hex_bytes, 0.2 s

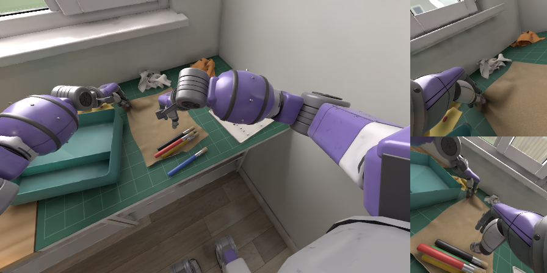R -118 415 342, -9 100 -3, -59 -3 81, 32, tips 15 23 124, 21 71 125, 4 70 125, -12 71 122. L -331 464 473, 15 96 23, 11 21 -97, 0, tips 20 -42 126, 22 -54 127, 6 -41 122, -13 -47 122. Base. Head -23 56. Camera 500, 0 83 55, 100 0 0

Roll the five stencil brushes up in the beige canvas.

88969488E8257F2804A9B8008008008008008008008008008008008008028028067FC803812FFF800800800800800800800800800800800800800800800800800
